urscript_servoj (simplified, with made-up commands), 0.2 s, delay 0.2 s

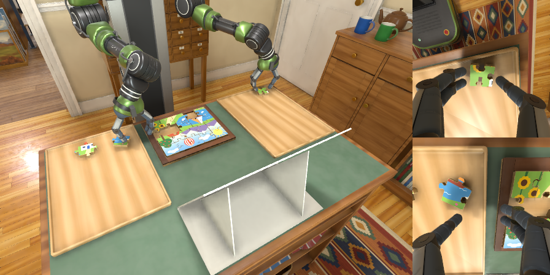R joints -14 -3 91 -39 -94 -81, 430 -200 52, 1 1 -100, -9 100 1, 68, tips 0 -43 145, 12 42 146, -12 42 146. L joints 24 -13 98 -33 -61 -123, 358 406 38, -1 -1 -100, 32 95 -1, 52, tips 0 35 145, 12 -34 146, -12 -34 146. Torso joints 758. Base. Camera 1061 -284 585, -64 36 -68, 48 88 2
right: servoj([-0.2450, -0.0473, 1.5815, -0.6765, -1.6359, -1.4201])
right: rq_move(117)
right: set_thumb([0.000, -0.043, 0.145])
right: set_index([0.012, 0.042, 0.146])
right: set_middle([-0.012, 0.042, 0.146])
left: servoj([0.4183, -0.2199, 1.7079, -0.5748, -1.0714, -2.1457])
left: rq_move(150)
left: set_thumb([0.000, 0.035, 0.145])
left: set_index([0.012, -0.034, 0.146])
left: set_middle([-0.012, -0.034, 0.146])
set_torso([0.758])
set_base([0.000, 0.000, 0.0000])

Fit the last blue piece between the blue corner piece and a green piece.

right: servoj([-0.0818, -0.0569, 1.5547, -0.5909, -1.8693, -1.0623])
right: rq_move(116)
left: rq_move(149)
set_base([0.000, 0.000, 0.0004])
